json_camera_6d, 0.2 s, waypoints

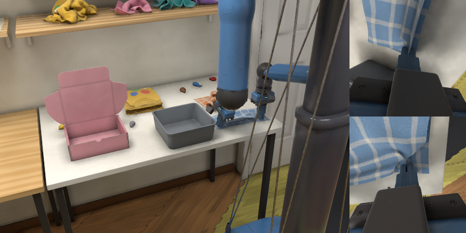R 401 -2 1615, 3 88 48, 93 -20 31, 2. L 204 31 1558, -11 65 75, 35 73 -59, 2. Base. Camera 1584, -3 -88 -48
{"right": {"position": [0.401, -0.002, 1.615], "rotation": [-0.365, -0.440, 0.820, 0.930, -0.198, 0.308], "gripper": 0.002}, "left": {"position": [0.204, 0.031, 1.558], "rotation": [0.931, -0.198, 0.307, 0.348, 0.732, -0.586], "gripper": 0.002}, "base": [0.000, 0.000, 0.000]}

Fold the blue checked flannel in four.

{"right": {"position": [0.402, 0.000, 1.614], "rotation": [-0.359, -0.443, 0.821, 0.933, -0.203, 0.298], "gripper": 0.013}, "left": {"position": [0.205, 0.033, 1.558], "rotation": [0.931, -0.198, 0.307, 0.349, 0.728, -0.590], "gripper": 0.012}, "base": [0.000, 0.001, 0.000]}
